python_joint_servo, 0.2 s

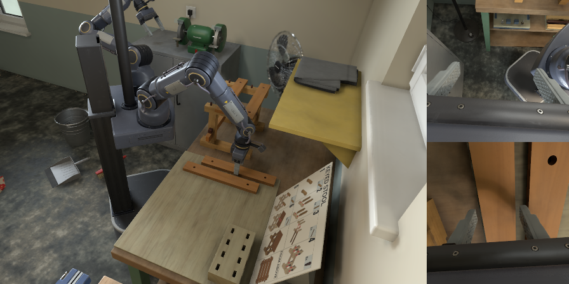R joints 50 37 14 103 -44 36 37, 371 -457 39, 0 0 -100, -66 -75 0, 63. L joints -45 -66 -31 112 -31 99 -40, 190 382 376, 43 -44 -79, -71 -70 0, 110. Torso joints 564. Base. Camera -101 -1291 928, 30 72 -62, 94 -34 5
right.servo_j([0.879, 0.643, 0.249, 1.795, -0.766, 0.625, 0.642])
right.gripper.move(0.063)
left.servo_j([-0.785, -1.153, -0.544, 1.947, -0.547, 1.720, -0.690])
left.gripper.move(0.110)
torso.move(0.564)
base.move(0.000, 0.000, 0.000)

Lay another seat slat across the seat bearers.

right.servo_j([0.875, 0.666, 0.234, 1.793, -0.784, 0.601, 0.657])
